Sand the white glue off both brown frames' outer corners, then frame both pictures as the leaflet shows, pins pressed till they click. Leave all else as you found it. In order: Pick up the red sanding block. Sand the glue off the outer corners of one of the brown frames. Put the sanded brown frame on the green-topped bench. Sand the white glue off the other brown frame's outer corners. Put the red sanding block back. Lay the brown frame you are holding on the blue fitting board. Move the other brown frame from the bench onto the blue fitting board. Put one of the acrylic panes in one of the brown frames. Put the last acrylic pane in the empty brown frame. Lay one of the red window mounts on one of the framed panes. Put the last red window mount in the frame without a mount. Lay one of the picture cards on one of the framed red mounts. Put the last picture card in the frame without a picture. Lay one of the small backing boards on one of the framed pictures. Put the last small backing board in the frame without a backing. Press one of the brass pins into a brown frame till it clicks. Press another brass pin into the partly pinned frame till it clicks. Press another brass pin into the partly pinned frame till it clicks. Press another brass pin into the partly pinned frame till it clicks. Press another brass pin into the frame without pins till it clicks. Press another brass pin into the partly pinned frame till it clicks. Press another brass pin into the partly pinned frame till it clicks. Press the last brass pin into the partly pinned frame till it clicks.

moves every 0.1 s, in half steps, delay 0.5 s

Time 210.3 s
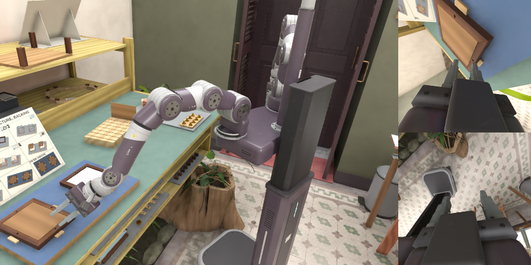C527 R614654652500600501570499572071e610540612 L401673430424561478564571472030e481588471

hold
hold
hold
L501496502
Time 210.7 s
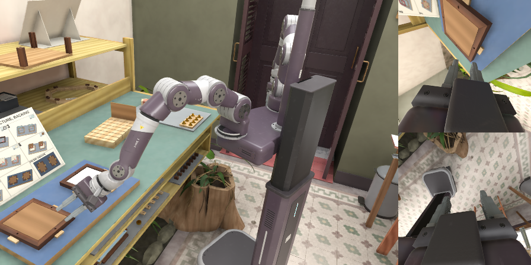C527 R615654652500600501570500572071e610540612 L407665428424561478564571472030e486579470

L501496502
L501496502
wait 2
L505498521504498499490
L509498546510494500489
L514498582518490501500
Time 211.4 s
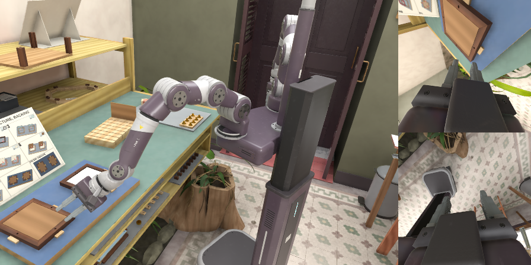C527 R614654652500600501570499572071e610540612 L407665427424561478565571472030e486579470

L518498611527488503500
L521500629531486502500
L522502633533486501500
L523502638534486502500
L523502638534486502500
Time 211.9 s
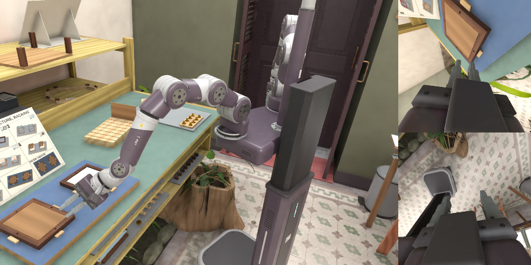C527 R614654652500600501570499572071e610540612 L407665432424562479565572476019e485577472

L521500639534486502500
L521500639534486502500
L522500641536486501500
L521500636534486502500
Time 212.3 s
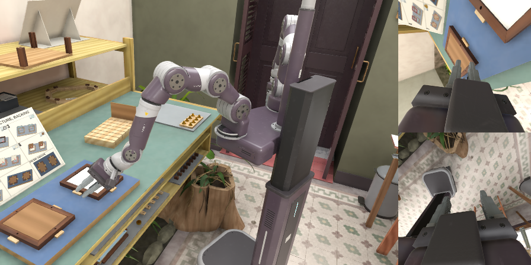C527 R614654652500600501570499572071e610540612 L411666458425564485565576499019e484569484

Re500502500 L523500638534486502500e488494581
L523500638534486502500
Re500494507 L521502639536486501500e499500548
L520502637537488503500
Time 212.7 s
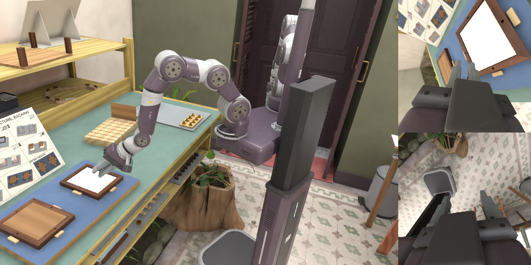C527 R614654652500600501570499572071e610540612 L416666488425566492562574525019e482564499

L521500639532486503500
L522498641534486502500
L521498636534486502500
L521500636534486502500
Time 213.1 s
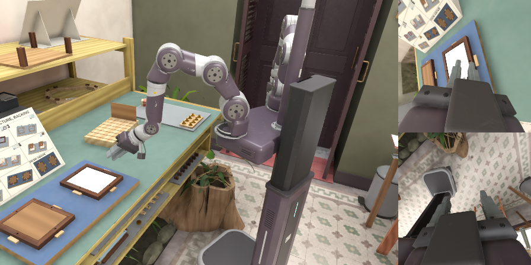C527 R614654652500600500570499572071e610541611 L420666517424565500557566549019e480562517

L520498635535486504500
L521498636535486504500
L519498633534486502500
L520498635534486502500
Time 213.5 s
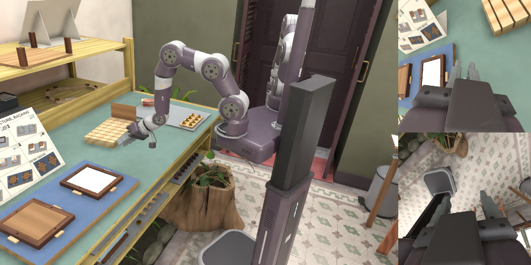C527 R614655652500600500570499572071e610540612 L424667547423563509550551570019e483564537

L522498633534488502500
L522500633534488502500
L519498633527490503500
L517498630520494500500
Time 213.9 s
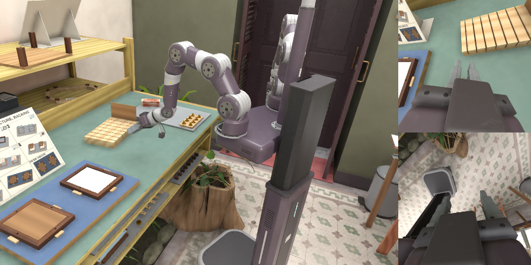C527 R614655652500600500570499572071e610540612 L429667577420558515540532586019e490567556

L506504612513498500500
L494506589506500501500
L485508556
L482506526
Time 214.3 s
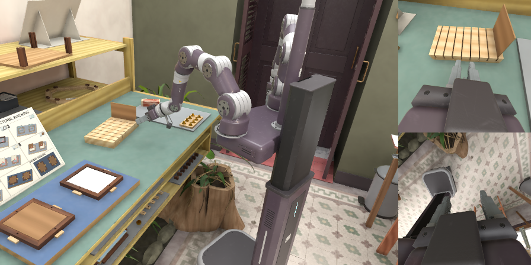C527 R614655652500600500570500572071e610540612 L433667606417553520530510595019e499574572

L488502507
L494498499
hold
hold
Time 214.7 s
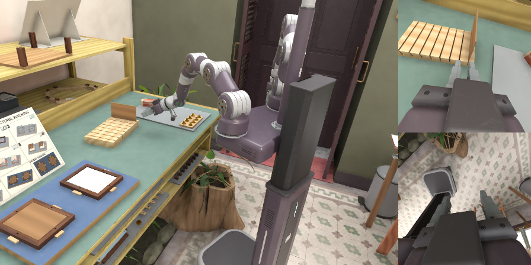C527 R615655652500600500570500572071e610540612 L435668631416550522526501597019e504584582

hold
hold
L499498496
L498498494
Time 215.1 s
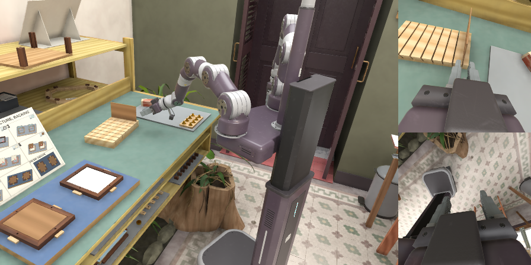C527 R614655652500600500570500572071e610540612 L432669635416550523526501596019e503588583

L498500494
hold
hold
Re498508491 L499498498
L488500501
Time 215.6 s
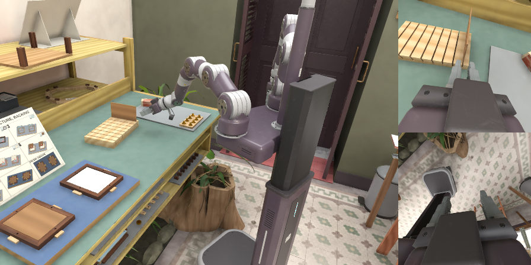C527 R615655652500600500570500572071e610540612 L432669634416550523527501596019e503587583

L475504503
L462508509
L453516510502500499500
L462512509
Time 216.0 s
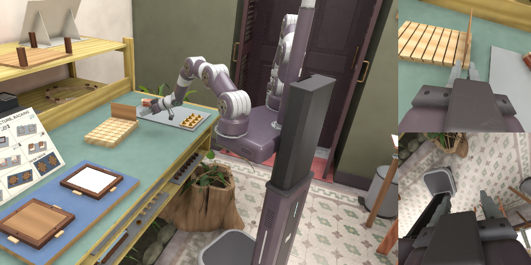C527 R615655652500600500570500572071e610540612 L432669634416550523527501596019e503588583

L474506505
L488500501
hold
hold
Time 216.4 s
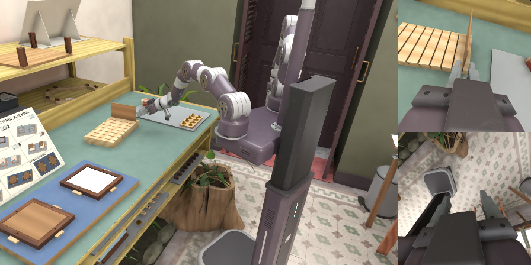C527 R615655652500600500570500572071e610541611 L425671636416550523526501596019e500592583

hold
L499498498500500500481
hold
hold
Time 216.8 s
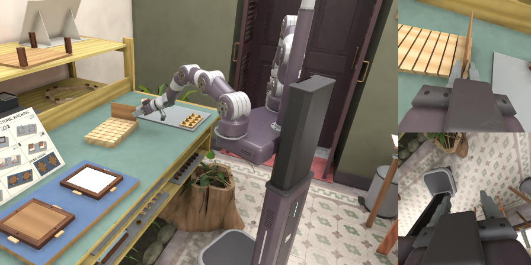C527 R614655652500600500570500572071e610541611 L420672637417550523526500596019e497597582

hold
hold
hold
L500494497
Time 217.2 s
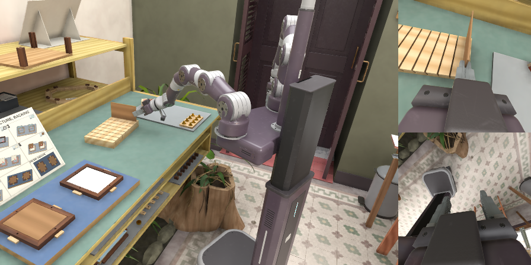C527 R614655652500600500570500572071e610541611 L420672637417550523526500596003e497597582

L500488497
L503476498
L509468496
L527464490
L548462484
L577462476
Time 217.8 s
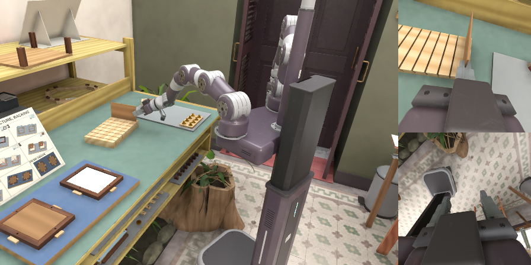C527 R614655652500600500570500572071e610541611 L420672637417550523527500596002e497596582

L603464468
L618466465
L619470462498498501500
L601472452494500502500
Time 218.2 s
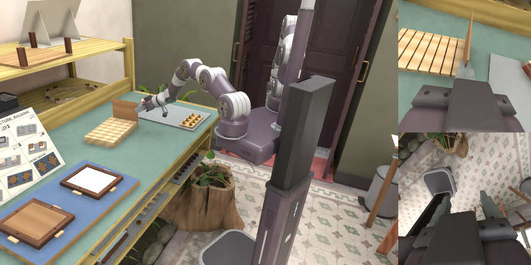C527 R614655652500600500570500572071e610541611 L424665636417550523527500596002e499590582

L579474439488504501500
L538480417479510498500
L497488395470514497500
L471492380463516497500
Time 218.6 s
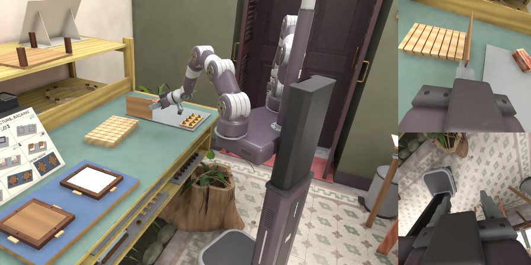C527 R615655652500600500570500572071e610541611 L447658630417550524527500596002e510575581

L457492372459518498500
L453490370456520498500
L452490371456518498500
L451490370456518498500
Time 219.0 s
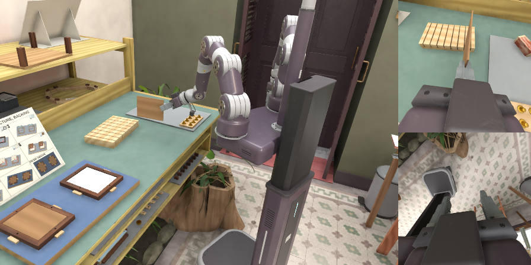C527 R615655652500600500570500572071e610541611 L461654616418553523533511594002e519563576

L451490370456520498500
L451492370456520498500
L451492370456520498500
L448490369454522499500
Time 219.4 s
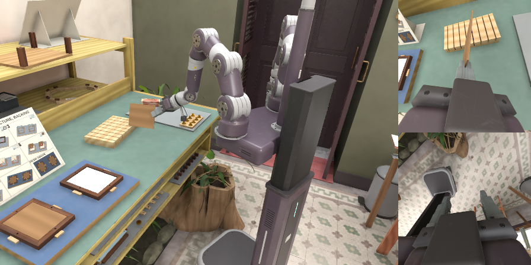C527 R614655652500600500570500572071e610541611 L452652589422560517546536581002e512554563

L449488371454522499500
L449490371454522499500
L449490371454522499500
L448492369453522500500
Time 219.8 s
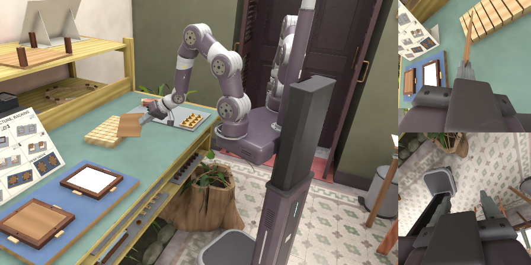C527 R614655652500600500570500572071e610541611 L441651562425566509558558557002e503548547

L447492372453520500500
L449494374457518499500
L451496377462518499500
L460506395470514500500
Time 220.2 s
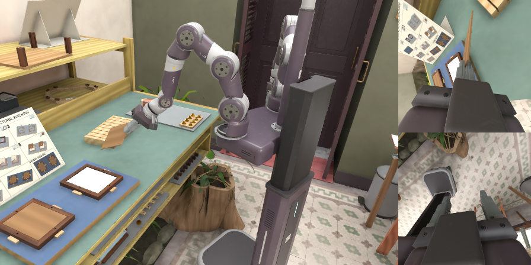C527 R614655652500600500570500572071e610541611 L430649535427568499566571524002e497546531

L472514421481508502500
L484518455490502500500
L494518482496500501500
L500510493
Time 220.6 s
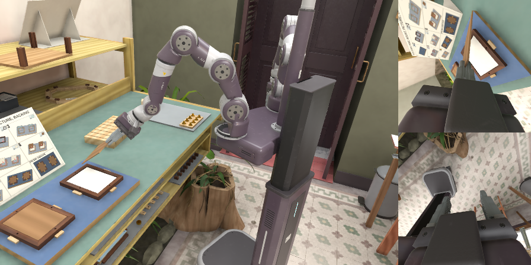C527 R614655652500600500570500572071e610541611 L419648508427567488568573490002e492547517

hold
hold
hold
hold
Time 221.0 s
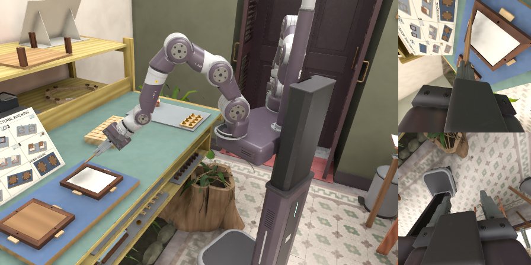C527 R614654652500600500570500572071e610541611 L413651493426566484568570478002e487552508

hold
L502498503
hold
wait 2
L501508504498500501500
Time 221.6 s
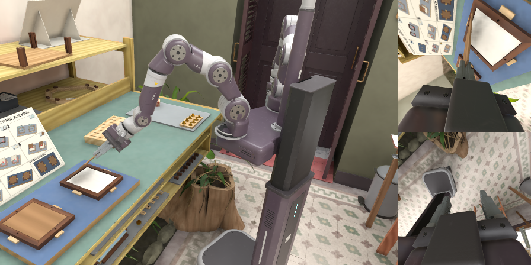C527 R614654652500600500570500572071e610541611 L413652493426565484567571478002e486553508

L502518509497500502500
L500518507
L500512503498500501500
L498504494
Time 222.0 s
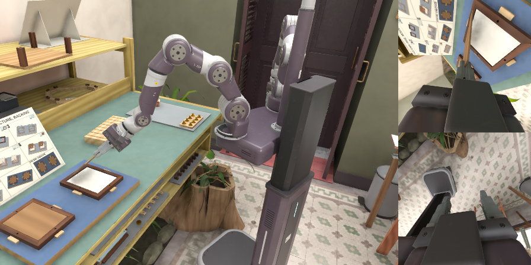C527 R614654652500600500570500572071e610541611 L413652493426565484567571478002e486553508

L497500490
L499500496496500501500
L502504503492498503500
L504504509491498504500
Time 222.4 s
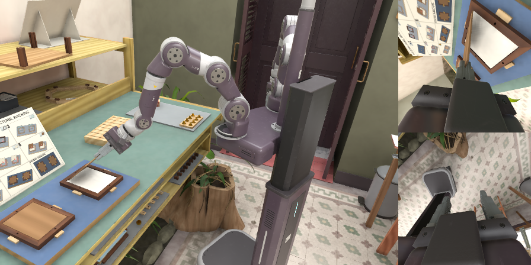C527 R614654652500600500570500572071e610541611 L413656495425564483567571477002e484556509

L502504509491500504500
L499504506
L498500504
hold
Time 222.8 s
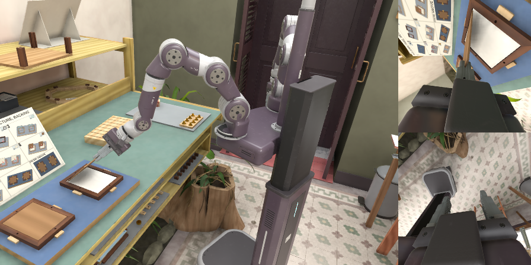C527 R614654652500600500570500572071e610541611 L412656494425563481566571475002e483557508

hold
hold
L503500500500500500528
hold
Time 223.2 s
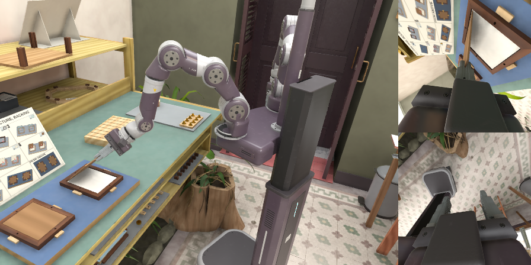C527 R614654652500600500570500572071e610541611 L412657495423560478564571472002e482559511

hold
hold
L506504498
L515520494
L523536491
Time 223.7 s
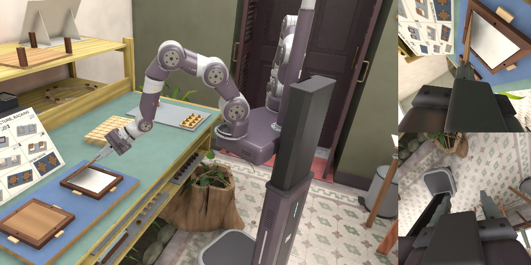C527 R614654652500600500570500572071e610541611 L412658496423560478564571472017e482559511

L524546489
L521550492
L518550494
L516542495
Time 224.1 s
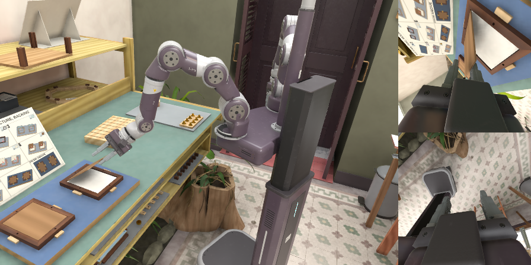C527 R614654652500600500570500572071e610541611 L413659495423560478564571472030e481559511

L518528494
L520514493
L521506492
L523500491
